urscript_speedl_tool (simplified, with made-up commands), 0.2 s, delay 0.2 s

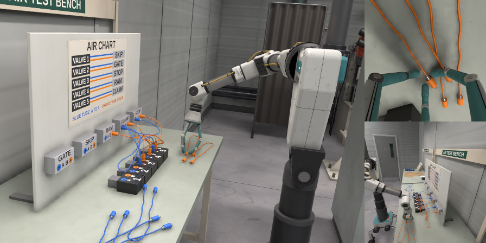R 63 592 1629, -15 95 -26, 43 -18 -89, 25, tips 0 -19 199, 17 10 199, -16 10 199. Base. Camera 607, 2 26 97, 100 -7 0

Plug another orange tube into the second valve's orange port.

speedl(in_tool([0.001, -0.001, 0.007, 0.00, 0.00, 0.00]), a=5)
rq_move(237)
set_thumb([0.000, 0.012, 0.001])
set_index([-0.012, -0.009, 0.000])
set_middle([0.012, -0.006, 0.000])
set_base([0.000, 0.000, 0.00])
